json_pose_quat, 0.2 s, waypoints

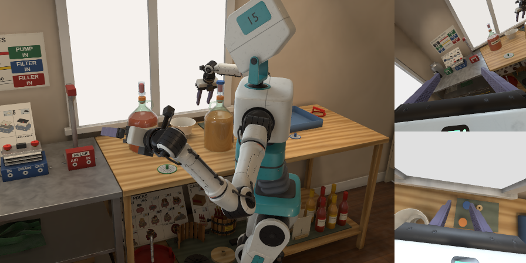R 431 -760 160, 24 -34 -91, -82 -57 0, 56. L 426 482 452, 73 -63 -27, -67 -61 -41, 128. Base. Camera -25 1582 950, 19 -91 -38, -98 -21 1
{"right": {"position": [0.431, -0.760, 0.160], "rotation": [0.100, 0.866, -0.452, 0.189], "gripper": 0.056}, "left": {"position": [0.426, 0.482, 0.452], "rotation": [0.081, 0.668, -0.432, 0.600], "gripper": 0.128}, "base": [0.000, 0.000, 0.000]}

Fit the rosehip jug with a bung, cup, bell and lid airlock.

{"right": {"position": [0.415, -0.785, 0.122], "rotation": [0.104, 0.856, -0.470, 0.186]}}
